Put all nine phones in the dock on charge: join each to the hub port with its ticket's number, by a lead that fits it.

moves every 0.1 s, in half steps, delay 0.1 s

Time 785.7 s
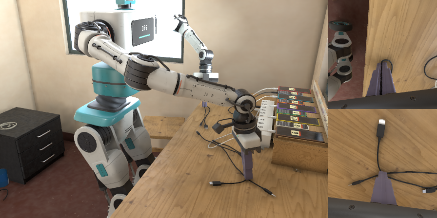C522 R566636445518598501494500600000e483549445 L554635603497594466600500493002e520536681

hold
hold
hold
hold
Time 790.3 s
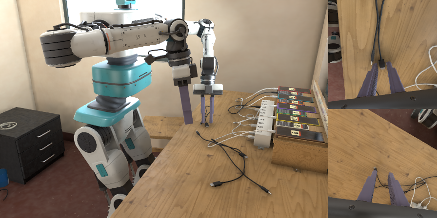C522 R517587450517598493505506600030e436528426 L548635548498594466600500495024e553540638

L501508506
hold
hold
L499502503500500500476
hold
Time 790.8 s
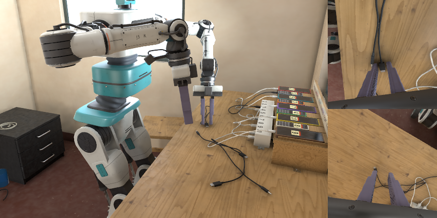C522 R517587450517598493505506600030e436528426 L548636548498594466600500496024e553540639

hold
hold
hold
hold
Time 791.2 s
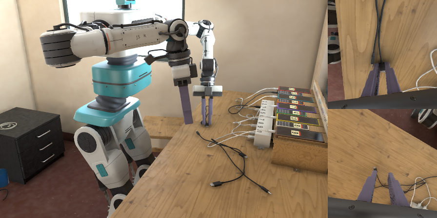C522 R517587450517598493505506600030e436528426 L548636548498594466600500496015e553540639

L500496500
L501468502
L501432502e498460513
L500400504
L500382504
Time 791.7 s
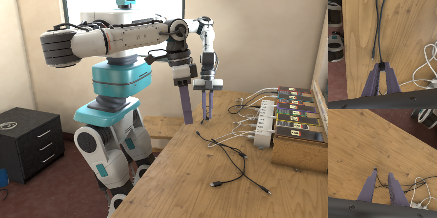C522 R517587450517598493505506600030e436528426 L548623549499594466600500496015e552533643

L500376504499500494500
L500376504494500485500e481444531
L504376507490498478500e474444540
L514380513489492476500
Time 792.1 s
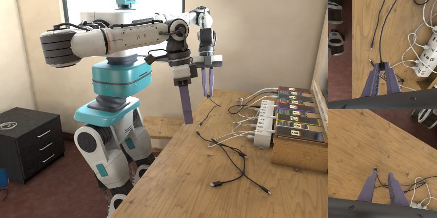C522 R517587450517598493505506600030e436528426 L548596550509592462599489497015e548521650

L542404525486472480500
L574432538484452488500
L598466548483436498500
L612490552484428504500
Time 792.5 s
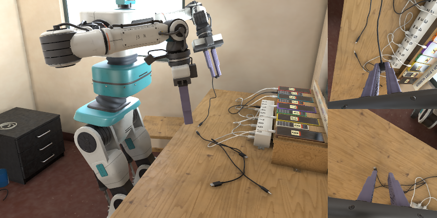C522 R517587450517598493505506600030e436528426 L563580558530586458593482530015e540519661

L615500554485426506500e487508521
L614502555485428506500e492502511
L613504554483428507500
L609514551486430508500
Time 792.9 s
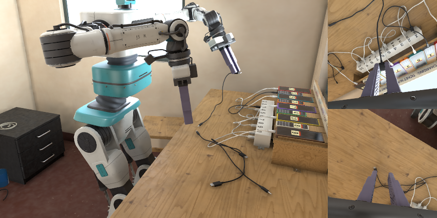C522 R517587450517598493505506600030e436528426 L587580570546584469564493577015e539521664

L589550540493444513500
L566586523503462521500
L542612509508480526500
L522622499510494526500e537524443
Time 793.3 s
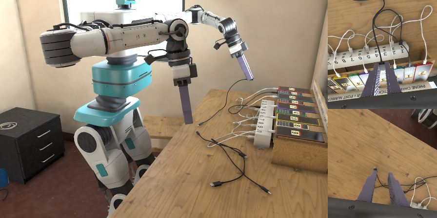C522 R517587450517598493505506600030e436528426 L603597576540590484537500593015e545525655

L512622493508500518500e531528448
L512614493505502509500
L514598501
L515578506
